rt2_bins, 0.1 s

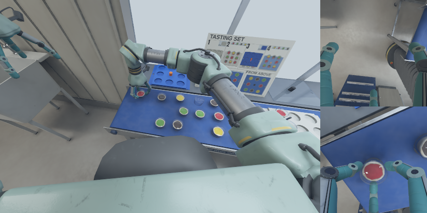R 533 76 43, 0 0 -100, -91 -41 0, 47, tips 0 -32 145, 28 16 145, -27 15 145. L 520 459 270, 0 0 -100, 39 -92 0, 142, tips 0 82 147, 71 -41 147, -71 -41 147. Base. Camera 100 -3 505, 58 -5 -81, -8 -100 0

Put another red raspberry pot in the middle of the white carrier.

0 123 113 135 128 128 128 197 128 128 128 129 128 128 127 128 128 128 128 128 128 128 128 0 128 128 128 128 128 128 128 128 128 128 128 128
